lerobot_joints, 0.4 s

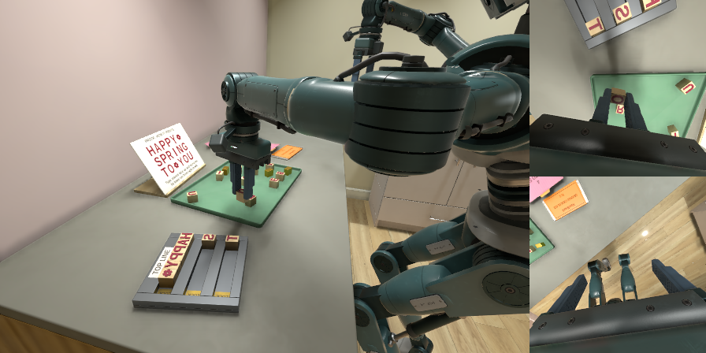R joints 127 37 -99 104 -59 97 -114, 394 -136 277, 0 0 -100, 0 -100 0, 110. L joints 92 82 -94 104 -90 88 114, 399 443 72, 1 0 -100, 100 5 1, 23. Torso joints 333. Base. Camera 60 784 338, 57 -70 -43, -77 -64 3
{"right_j1.pos": 126.7, "right_j2.pos": 37.2, "right_j3.pos": -98.6, "right_j4.pos": 104.0, "right_j5.pos": -58.5, "right_j6.pos": 96.6, "right_j7.pos": -113.6, "right_grip.pos": 100, "left_j1.pos": 92.5, "left_j2.pos": 82.4, "left_j3.pos": -94.2, "left_j4.pos": 104.0, "left_j5.pos": -90.4, "left_j6.pos": 87.6, "left_j7.pos": 114.2, "left_grip.pos": 21, "t1.pos": 332.9, "forward.pos": 0.0, "left.pos": 0.0, "turn_left.pos": 0.0}

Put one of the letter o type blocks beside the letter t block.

{"right_j1.pos": 126.7, "right_j2.pos": 37.2, "right_j3.pos": -98.6, "right_j4.pos": 104.0, "right_j5.pos": -58.5, "right_j6.pos": 96.6, "right_j7.pos": -113.6, "right_grip.pos": 100, "left_j1.pos": 90.3, "left_j2.pos": 97.4, "left_j3.pos": -92.6, "left_j4.pos": 101.4, "left_j5.pos": -90.9, "left_j6.pos": 87.4, "left_j7.pos": 128.3, "left_grip.pos": 11, "t1.pos": 332.9, "forward.pos": -0.2, "left.pos": -0.1, "turn_left.pos": 0.0}
